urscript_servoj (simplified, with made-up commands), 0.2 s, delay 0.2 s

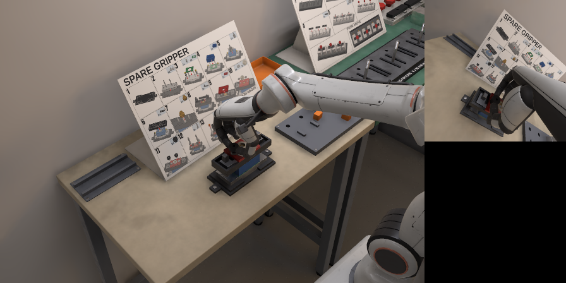R joints -11 -21 126 -22 45 4, 505 86 94, 1 0 -100, 100 2 1, 8, tips 24 45 154, 25 85 157, 9 63 98, -14 59 88, -30 58 79. Torso joints 345. Base. Camera -169 690 942, 58 -46 -67, -65 -76 -4
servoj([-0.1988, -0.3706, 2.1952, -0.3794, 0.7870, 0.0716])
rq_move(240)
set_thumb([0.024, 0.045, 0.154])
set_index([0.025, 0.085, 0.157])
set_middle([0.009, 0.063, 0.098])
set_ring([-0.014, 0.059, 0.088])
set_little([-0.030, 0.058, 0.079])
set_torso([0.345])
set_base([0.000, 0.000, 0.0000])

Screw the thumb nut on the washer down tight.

servoj([-0.2017, -0.3709, 2.1945, -0.3832, 0.7895, 0.0754])
rq_move(225)
set_thumb([0.019, 0.040, 0.154])
set_index([0.030, 0.091, 0.157])
set_ring([-0.014, 0.058, 0.088])
set_base([0.000, 0.000, 0.0001])
